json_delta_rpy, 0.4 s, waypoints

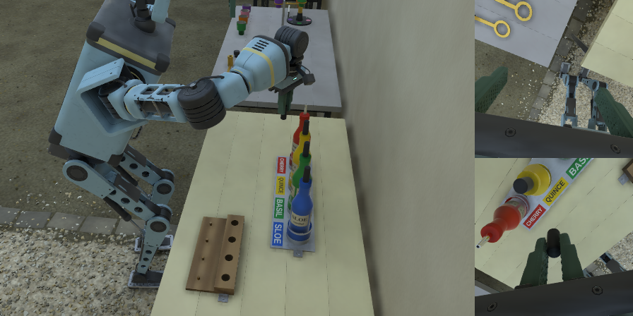R 549 -280 291, -1 0 -100, -71 -70 1, 16. L 422 327 379, 0 0 -100, 0 -100 0, 110. Base. Camera 347 -1322 945, 5 78 -63, 100 -6 1

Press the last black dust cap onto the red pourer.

{"right": {"position": {"x": 65.9, "y": 57.7, "z": 18.6}, "rotation": {"roll": 0.3, "pitch": -0.1, "yaw": 0.7}, "grip": 0.00}, "left": {"position": {"x": 0.0, "y": 0.2, "z": 0.0}, "rotation": {"roll": 0.0, "pitch": 0.1, "yaw": 0.0}}, "base": {"forward": 0.0, "left": -0.2, "turn_left": 0.0}}
